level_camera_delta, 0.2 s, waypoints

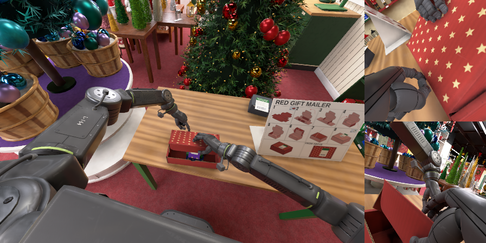R 70 551 291, -56 82 15, -37 -40 83, 41, tips 14 17 104, 18 70 105, 4 71 105, -11 69 102, -23 68 92. L -12 618 437, -8 98 -18, -99 -5 15, 0, tips 27 -65 79, 24 -92 102, 5 -34 54, -8 -32 49, -19 -32 46. Base. Head 15 52. Camera 683, 0 78 62, 100 0 0

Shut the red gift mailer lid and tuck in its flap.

R500501500500500500486t500504500i500494500m500500501r500499500l500499500 L500500499500500500500t500500500i502499499m500500500r500500500l501500500 B500500500
